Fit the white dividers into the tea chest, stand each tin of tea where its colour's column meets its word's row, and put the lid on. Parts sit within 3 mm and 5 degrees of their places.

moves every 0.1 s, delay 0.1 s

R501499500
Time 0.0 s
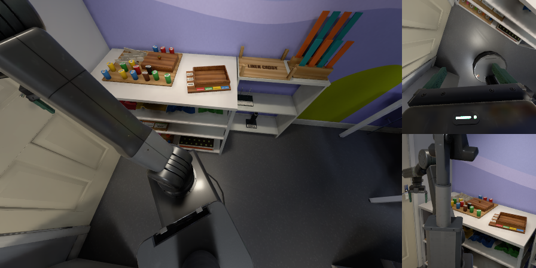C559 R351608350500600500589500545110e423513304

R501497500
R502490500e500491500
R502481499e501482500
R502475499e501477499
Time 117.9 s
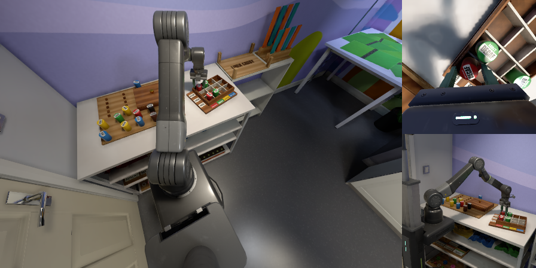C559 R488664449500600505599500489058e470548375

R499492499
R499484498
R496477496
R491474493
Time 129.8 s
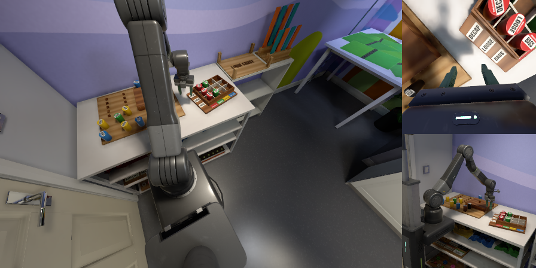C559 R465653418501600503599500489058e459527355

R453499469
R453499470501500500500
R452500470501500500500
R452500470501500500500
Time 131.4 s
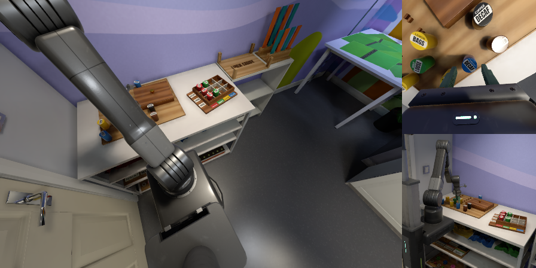C559 R397658375502599510599499489058e421521327

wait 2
R501499500
hold
R502499501
hold
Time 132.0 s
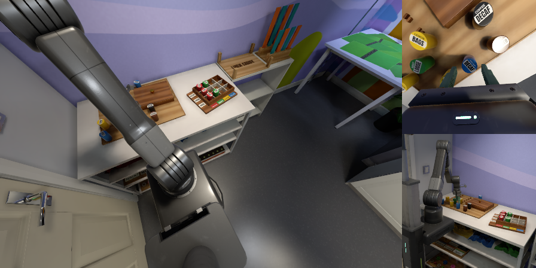C559 R397658375501599510599500489058e421521327

R502500500
hold
hold
R501508499
R501516498
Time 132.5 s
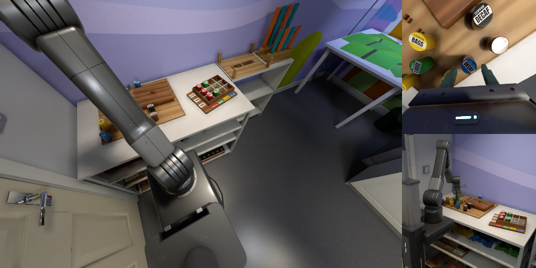C559 R397658376501599510599500489058e421521327

R500518499
R500514500
R501508500
hold
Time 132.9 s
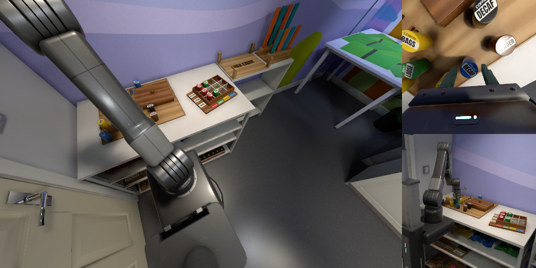C559 R397665376502599510599500489058e417525331

hold
R501499499500500500460
R501499499500500500460
R501499499501500500460
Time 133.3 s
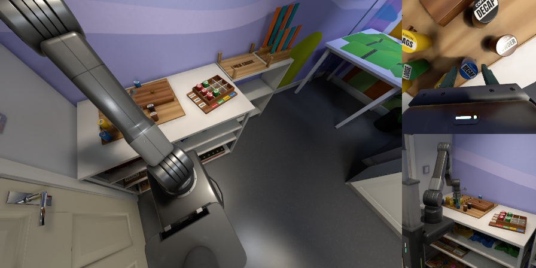C559 R398666376502599510599500489058e417526331

hold
R501500499500500501460
hold
hold
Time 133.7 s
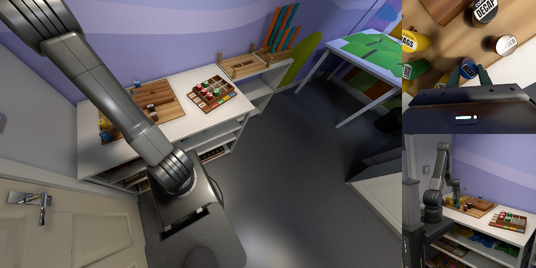C559 R398665376501599511599500489040e417526331

hold
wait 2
R500493500
R501484500
R506471504
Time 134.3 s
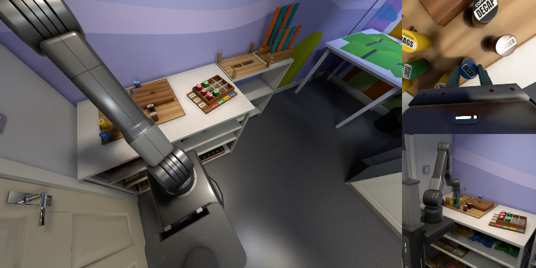C559 R398665375501599510599500489040e417525331

R513462509
R523462517
R533468524
R539477529
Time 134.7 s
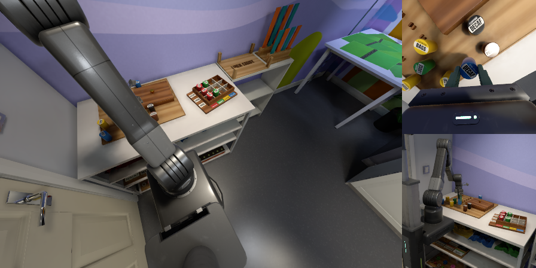C559 R403651380501599511599501489040e428517326

R541484532
R542490533
R543493532
R543496532
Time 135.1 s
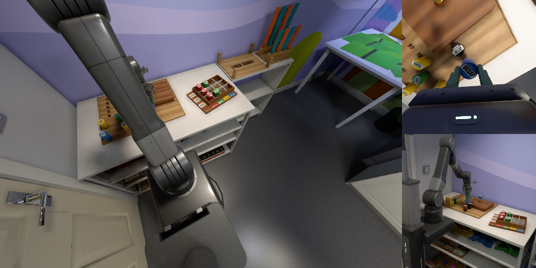C559 R419643393500599510599501489040e438515330

R543497533
R543499533
R542500532
R542499532
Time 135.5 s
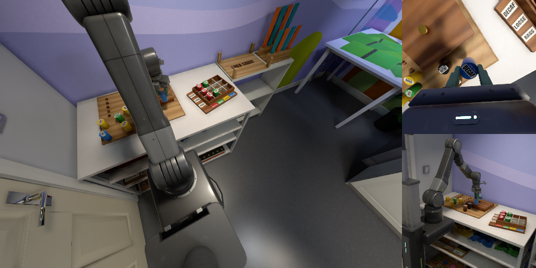C559 R440642410500599510599501489040e448518340

R542499532
R543499532
R542499533
R542499533
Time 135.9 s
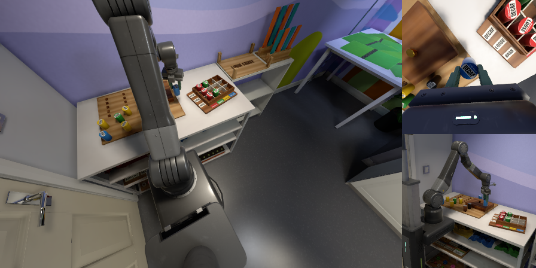C559 R458642424500599510599501489040e456523350

R542499532
R542499532
R542499532
R542499532
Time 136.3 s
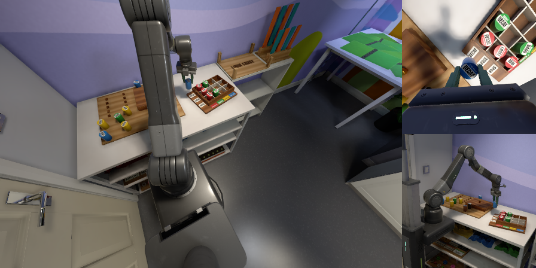C559 R474642437500599510599501489040e462528357

R542499532
R542499532
R541499532
R541498532
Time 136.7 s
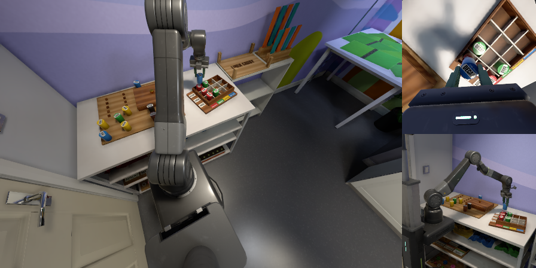C559 R494642453500599510599501489040e474541369

R542498532
R542499532
R541500532
R535502528
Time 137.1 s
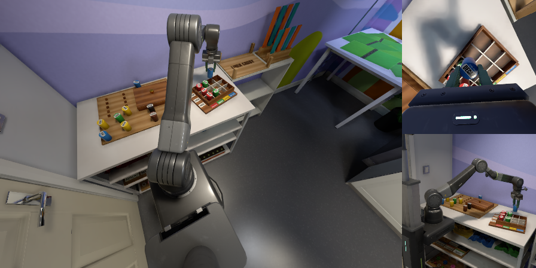C559 R510642466500599510599501489040e481553377

R529504522
R517507513
R507508505
R501504500
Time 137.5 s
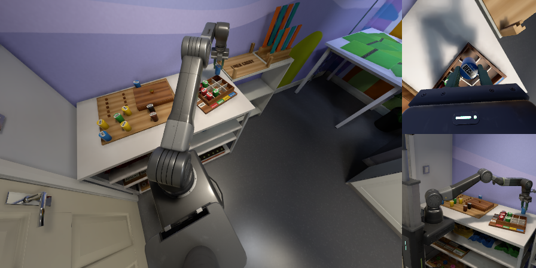C559 R522645475500599510599501489040e487570384

hold
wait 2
R499499499
hold
hold
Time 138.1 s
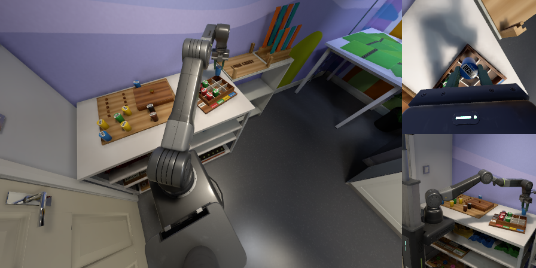C559 R522646476501599511599501489040e488571385

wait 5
R498498497
hold
hold
hold
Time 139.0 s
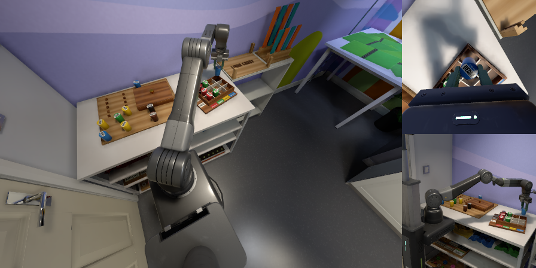C559 R522646476501599511599501489040e488570385

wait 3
R500508499
R500518499
R499527499
R499529499
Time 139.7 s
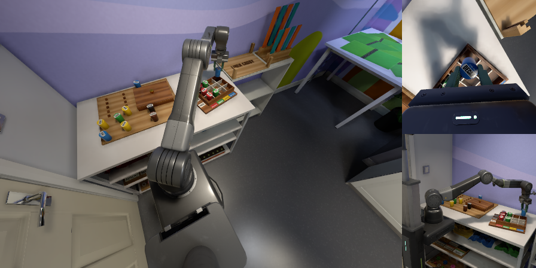C559 R522651476501599511599501489040e488573386

R499528499
R500522499
R500513498
R500505498500499500518
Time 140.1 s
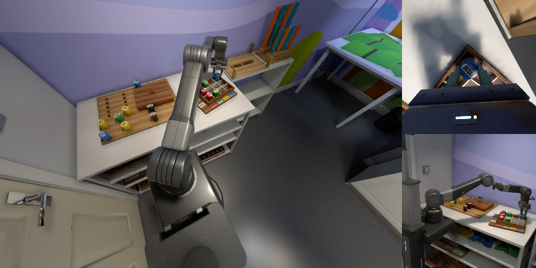C559 R522662476501599510599501489040e488578387

R499501498
hold
hold
hold
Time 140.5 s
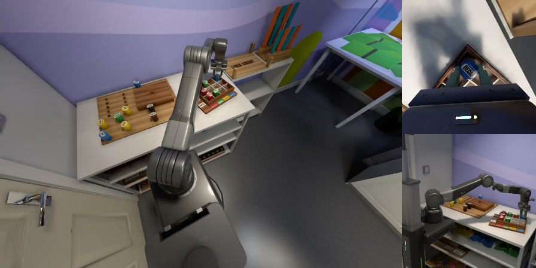C559 R522664476501599510599500490050e488578387

hold
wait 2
R500492499
R499484499
R496476498
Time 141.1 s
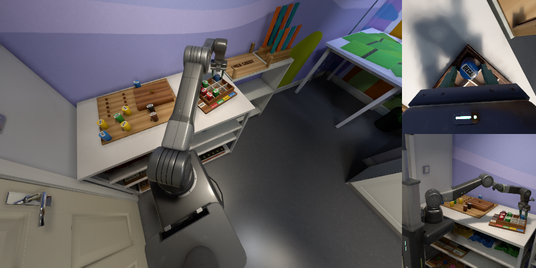C559 R522663476500599510599501490058e488578387

R489474497
R473480496500498499500
R457488495500496499500
R448495493500495500500
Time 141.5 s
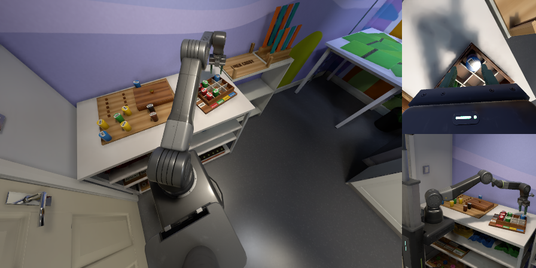C559 R516654475501599510600500491058e484571385

R446498492500495500500
R446499493499495500500
R445499493499494500500
R445499493499494500500
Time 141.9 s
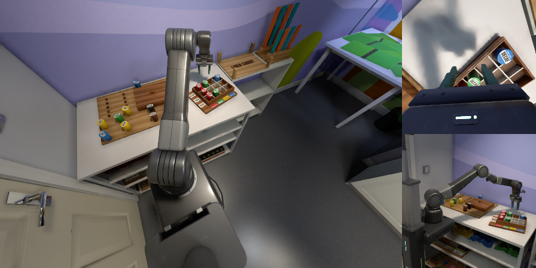C559 R494653473501600510600500498058e473562383

R445498493500495500500
R445499493500495500500
R445499493500494500500
R445499493499494500500
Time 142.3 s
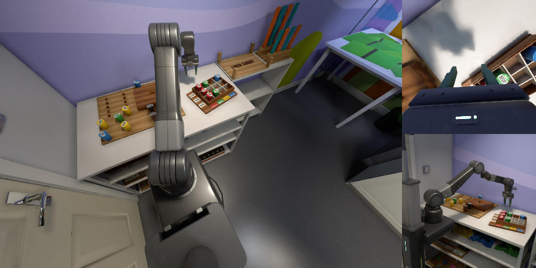C559 R471653470500600509600499506058e461557380

R446499493499495500500
R446499493499495501500
R446499493499494501500
R445499493500494500500
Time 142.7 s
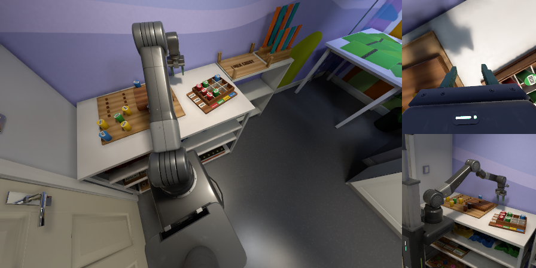C559 R448653468499600508599499514058e449556378

R445499493500495500500
R445499493500495500500
R446500493499494500500
R446499493499494500500
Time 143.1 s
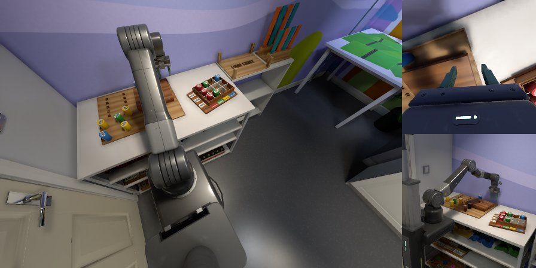C559 R424653465499600507597499522058e437558376

R446499494500495500500
R446499494500495500500
R446499493499494500500
R446500493499494501500
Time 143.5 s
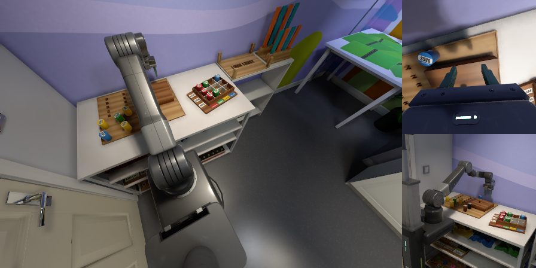C559 R401653462499600506595499530058e425564374

R447501494500495501500
R454504494500495500500
R464508495500496500500
R479511497
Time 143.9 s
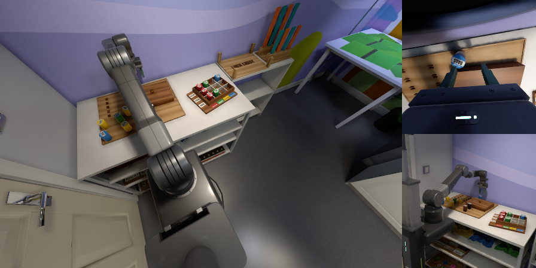C559 R379654460499600505592499538058e413575373

R492511499
R499506499
hold
R501499499500499500500
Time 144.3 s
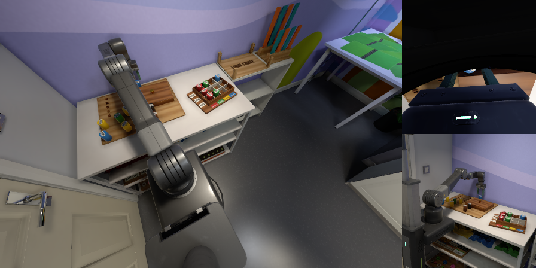C559 R373658459498600505592500540058e410581372

hold
hold
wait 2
R502499499
hold
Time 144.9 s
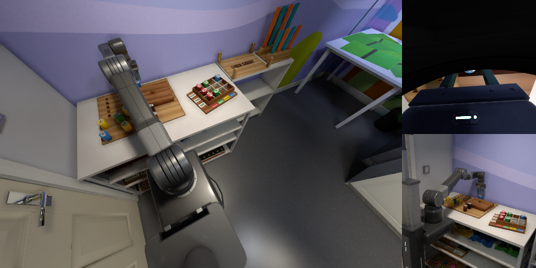C559 R373658459498600505591500540058e410581373

hold
R501499499
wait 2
R500507499
R500515499
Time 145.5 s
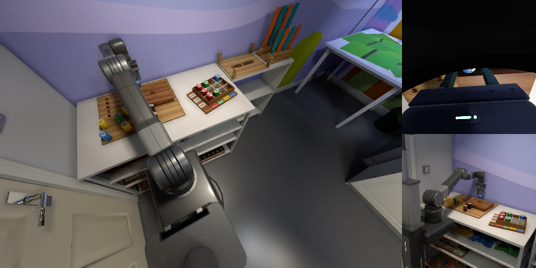C559 R373659459498600505591500540058e410581373

R500518499
R501514499
R501507499
hold
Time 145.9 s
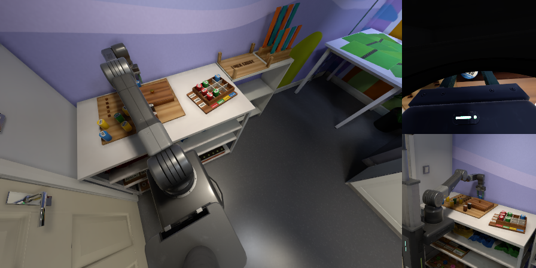C559 R373665459498600505591500540058e410584373

hold
R501499499500500500460
R501499499500500500460
R501499499500500500460
hold
R500499499500500500460
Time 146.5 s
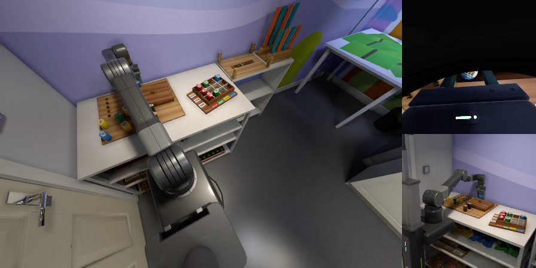C559 R373666459498600505591499540046e410585374

R500499499500500500460
hold
R501499499
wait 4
R501492499
R502483499
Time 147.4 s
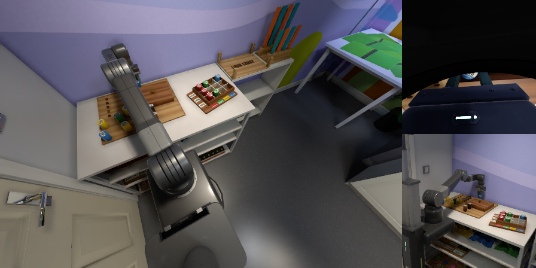C559 R373666459498600505591499540040e410585374

R509469499500502501500
R518460498500503501500
R532460497500504500500
R544468497500504499500
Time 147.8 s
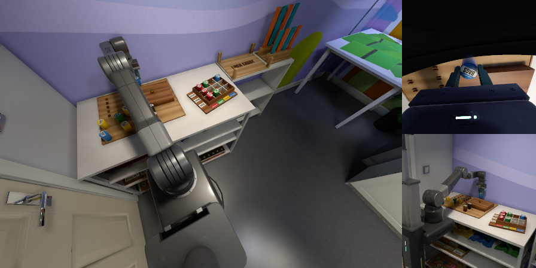C559 R376654459498600505592500538040e413576372

R552478497500505500500
R555485497500505500500
R556490496500505500500
R556493496500505499500
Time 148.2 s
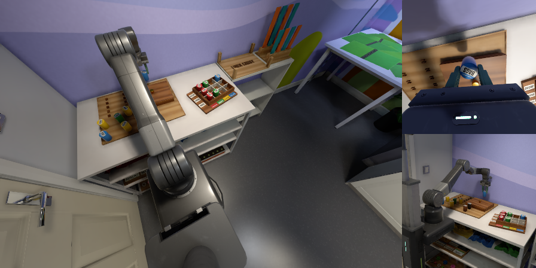C559 R397644459498600505595500532040e424558370

R556496497500505499500
R556498497500504500500
R556498497500504500500
R556498496500505500500
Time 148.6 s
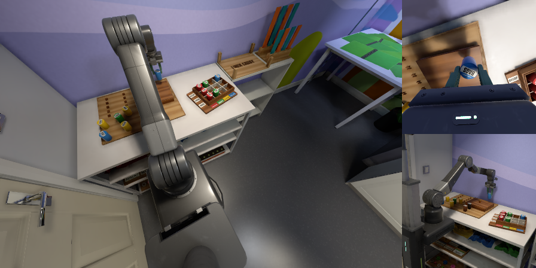C559 R424643458499600505597500524040e439547370

R556499496500505499500
R556499497500505499500
R555499497500505500500
R555498497500505500500
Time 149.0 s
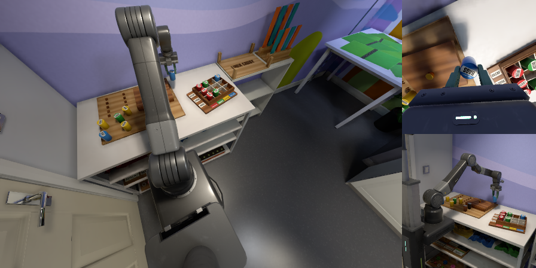C559 R445642457500600505598499518040e448544370

R556499496500505500500
R556499496500505500500
R556499496500505499500
R555499496500505499500
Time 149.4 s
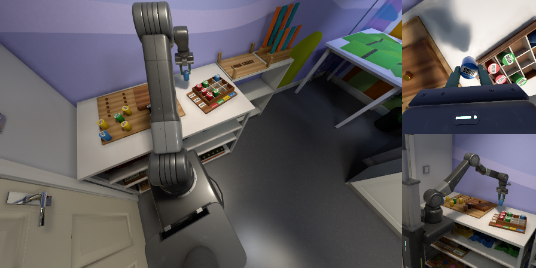C559 R469642456499600505599500511040e460542370

R555499496500505500500
R555499496500505500500
R555499496500505499500
R555498497500505499500
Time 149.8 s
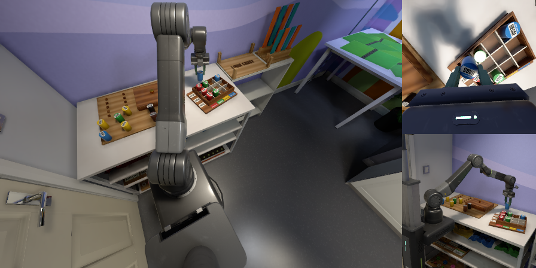C559 R493642455500600505600500503040e472543371

R555498497500505500500
R556498496500504500500
R555499496500505499500
R554499496500505499500
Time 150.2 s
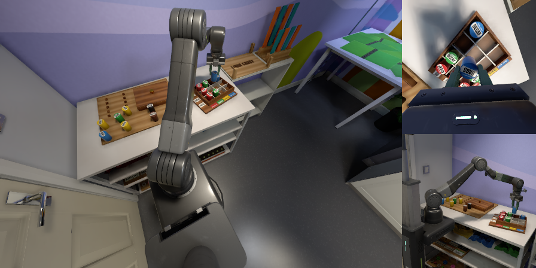C559 R517642454500600505600500496040e484547372

R548502497500504500500
R540504497500503500500
R524507498
R510508498501501499500
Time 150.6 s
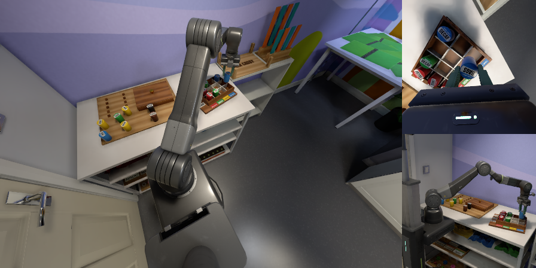C559 R538643454501600504600500490040e495554374

R501506498
hold
hold
R500499499
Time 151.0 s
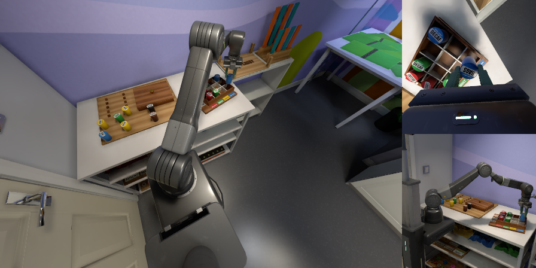C559 R540646453501600505599499489040e497555374

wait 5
R499498499
R498498499
hold
hold
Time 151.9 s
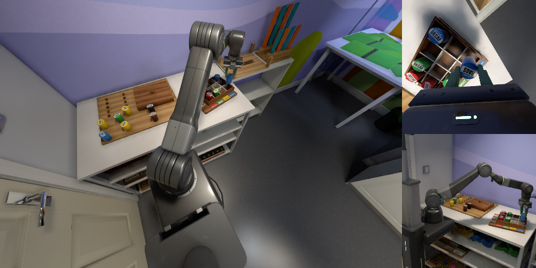C559 R540646454501600505599499489040e497555374

hold
R499508498
R498518498
R498527498
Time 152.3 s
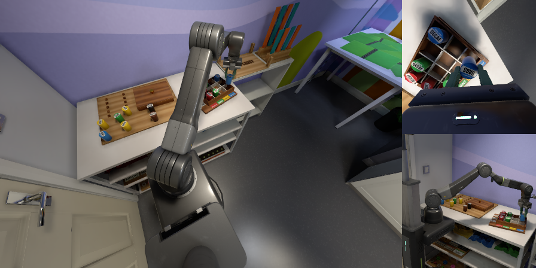C559 R540649453501600505599499489040e497555375

R499529499
R500528498
R500522498
R499513498
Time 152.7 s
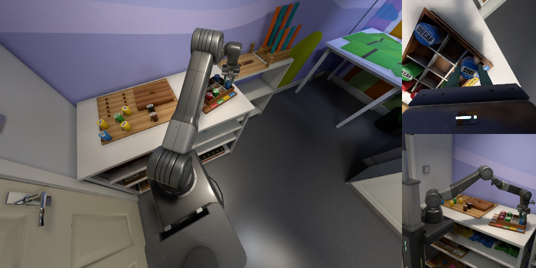C559 R540661453501600505599499489040e497561377

R499506499500500500518
hold
hold
hold
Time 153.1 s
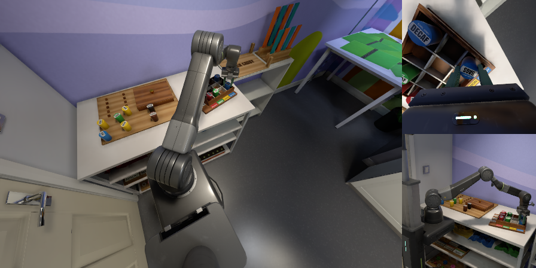C559 R540664453501600505599499489042e498563378

hold
hold
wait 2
R500492499
R499483498
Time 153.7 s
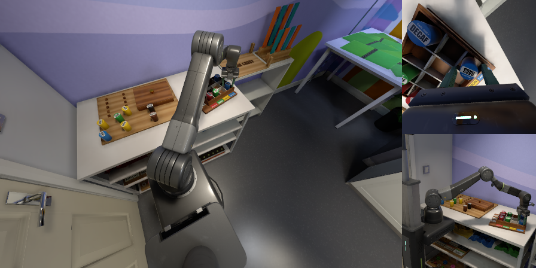C559 R540664453501600505599499489058e498563378

R495476497
R488474495
R473481490
R458489485
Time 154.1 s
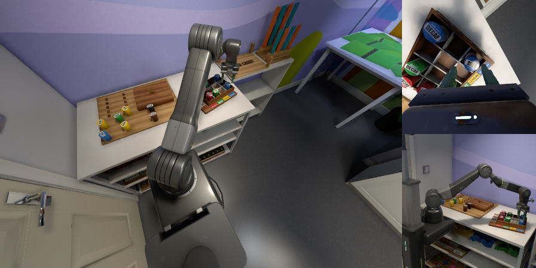C559 R536654452501600505599499489058e496557376

R449495482
R447497482499500500500
R447499481
R447499481
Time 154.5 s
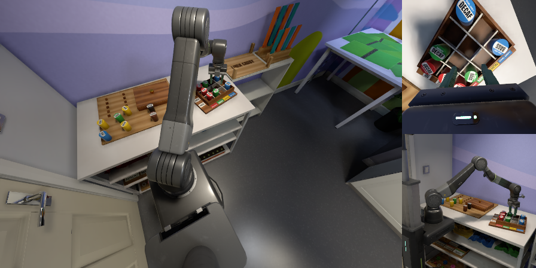C559 R515653445502600504599499489058e485545371

R447499481
R447499481499500501500
R446499481
R446499482
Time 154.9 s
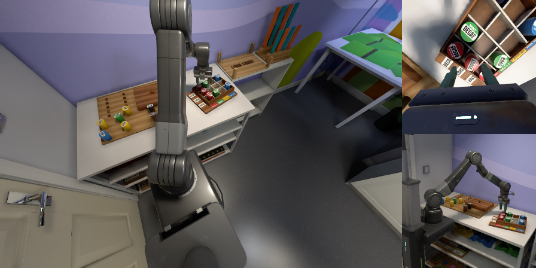C559 R492653437501600503599499489058e473537366

R447499482
R447499481
R447499481
R446499482
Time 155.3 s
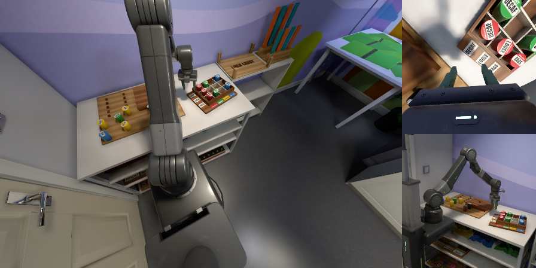C559 R470653430501600503599499489058e461532361

R446500481499500501500
R447500481
R447499482
R447499482
